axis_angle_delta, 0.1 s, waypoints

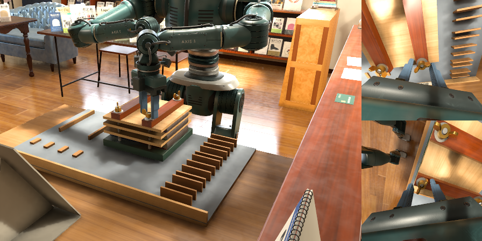R 347 -52 164, 0 0 -100, 84 55 0, 43. L 528 60 164, 0 0 -100, 38 93 0, 42. Base. Camera 1404 590 603, -82 -40 -42, -44 90 2

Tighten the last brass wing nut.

right position: 0.0 0.0 0.1; rotation: 0.00 0.00 1.00 29.5; gripper: 5.0
left position: 0.0 -0.1 0.0; rotation: 0.00 0.00 1.00 29.0; gripper: 5.0
base: 0.0 0.0 0.0
